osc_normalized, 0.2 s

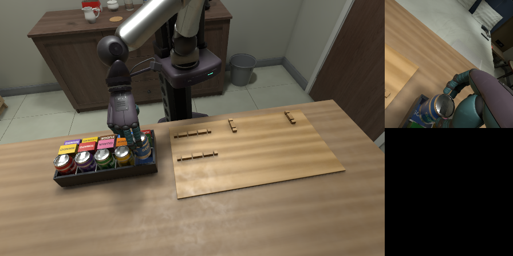R 480 -379 158, 1 0 -100, 94 -34 0, 44, tips 16 15 124, 24 74 126, 6 73 126, -10 43 56, -22 42 51. Base. Camera 905 -419 623, -59 31 -74, 49 87 -3

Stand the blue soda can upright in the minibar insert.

[-0.001, -0.007, -0.067, -0.001, -0.009, 0.000, 0.40, 0.000, 0.000, 0.000, 0.000, 0.000, 0.000, 0.000, 0.000, 0.000, 0.000, 0.000, 0.000, 0.000, 0.000, 0.000, 0.000, 0.000, 0.000]
